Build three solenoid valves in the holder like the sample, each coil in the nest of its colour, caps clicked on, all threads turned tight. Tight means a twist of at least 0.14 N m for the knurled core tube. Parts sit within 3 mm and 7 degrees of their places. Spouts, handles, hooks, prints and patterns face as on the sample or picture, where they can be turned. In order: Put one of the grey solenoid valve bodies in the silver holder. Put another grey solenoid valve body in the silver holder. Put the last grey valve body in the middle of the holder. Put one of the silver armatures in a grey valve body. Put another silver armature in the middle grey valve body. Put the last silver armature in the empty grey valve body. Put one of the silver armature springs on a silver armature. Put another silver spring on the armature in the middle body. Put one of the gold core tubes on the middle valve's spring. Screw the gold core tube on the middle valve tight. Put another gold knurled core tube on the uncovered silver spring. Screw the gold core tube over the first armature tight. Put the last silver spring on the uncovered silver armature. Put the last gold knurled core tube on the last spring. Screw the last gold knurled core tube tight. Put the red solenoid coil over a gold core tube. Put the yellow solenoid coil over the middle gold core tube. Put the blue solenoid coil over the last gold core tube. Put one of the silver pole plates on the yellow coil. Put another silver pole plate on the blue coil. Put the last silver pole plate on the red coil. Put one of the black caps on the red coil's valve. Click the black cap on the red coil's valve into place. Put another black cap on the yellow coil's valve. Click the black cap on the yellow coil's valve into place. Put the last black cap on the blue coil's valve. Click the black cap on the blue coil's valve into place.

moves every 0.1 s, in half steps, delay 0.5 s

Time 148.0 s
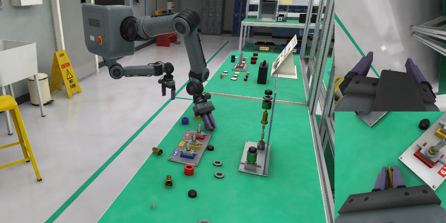C524 R554670583536576447417500444019e520545591 L503700773500600500561500421094e415645755

R500464500
R501444498
R501430498
R500432500502500504500
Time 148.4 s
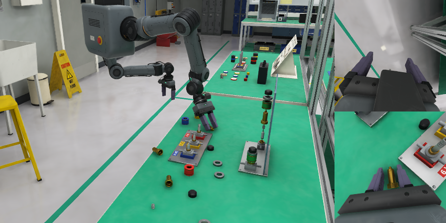C524 R554670583536576447417500444038e520545591 L503700773500600500561500421094e415645755

R500446500509502508500
R500464500518502513500
R499480502525500517500
R498488503529500518500
